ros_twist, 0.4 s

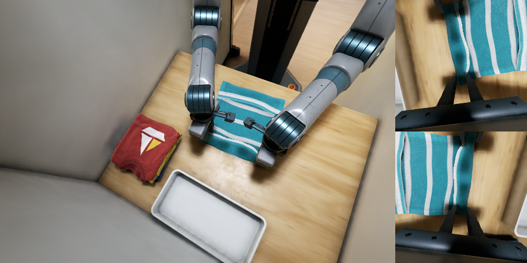R 570 -151 57, 6 3 -100, 99 -15 5, 30. L 596 51 59, 4 -6 -100, -99 15 -5, 30. Camera 789 -23 812, -27 -21 -94, -31 94 -12

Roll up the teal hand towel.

right_twist: {linear: {x: 0.018, y: -0.003, z: -0.015}, angular: {x: 0.03, y: 0.17, z: 0.00}}
right_gripper: {position: 0.030}
left_twist: {linear: {x: 0.019, y: -0.001, z: -0.017}, angular: {x: 0.03, y: 0.17, z: 0.00}}
left_gripper: {position: 0.030}
